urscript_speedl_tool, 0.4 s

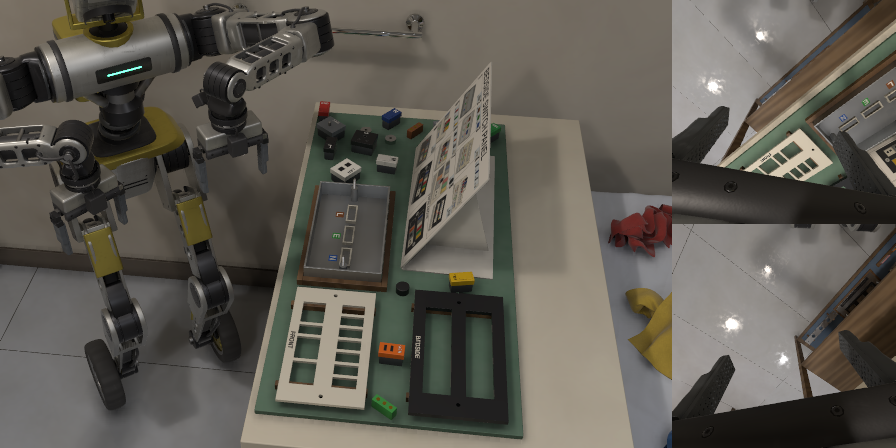R -442 1111 1197, 0 100 0, 71 0 70, 110. L -185 1045 1285, 0 100 0, 87 0 49, 110. Base. Camera 1311, 1 67 74, 100 -1 0

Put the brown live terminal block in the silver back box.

speedl(in_tool([0.001, 0.000, 0.001, 0.00, 0.01, 0.00]), a=5) # right
rq_move(0) # right
speedl(in_tool([0.000, 0.000, 0.000, 0.00, 0.00, 0.00]), a=5) # left
rq_move(0) # left
set_base([0.259, 0.000, 0.004])
